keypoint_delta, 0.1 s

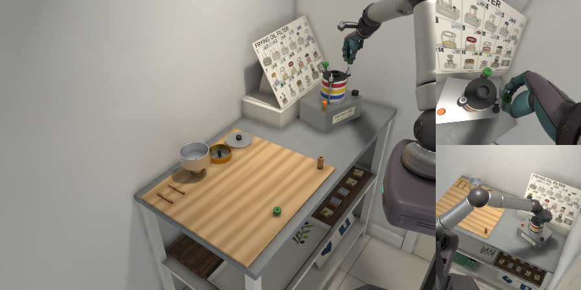R 481 628 1392, 0 100 -1, -10 1 99, 18, tips 15 31 124, 24 62 125, 6 64 125, -10 42 56, -22 42 51. Base. Camera 1769, -5 59 81, 100 8 0

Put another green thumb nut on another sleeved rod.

R501502501499501516502500487t502517495i499491497m499492497r500500500l500500500 B500500500
